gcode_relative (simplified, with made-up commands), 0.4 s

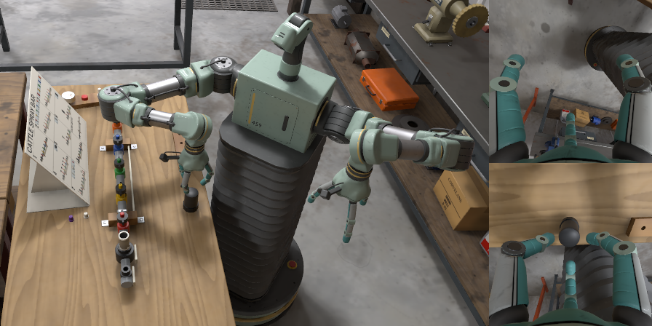R 337 -142 1001, 0 0 -100, -99 -14 0, 57, tips 0 -36 147, 31 18 147, -32 18 146. L 380 327 1214, 0 0 -100, 0 -100 0, 142, tips 0 82 147, 71 -41 147, -71 -41 147. Base. Camera 1261 363 2154, -67 -24 -70, -46 88 13

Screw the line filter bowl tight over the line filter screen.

T1 G91 G1 X-0.8 Y-0.7 Z-9.5 A-0.1 B0.0 C1.8 S57.0
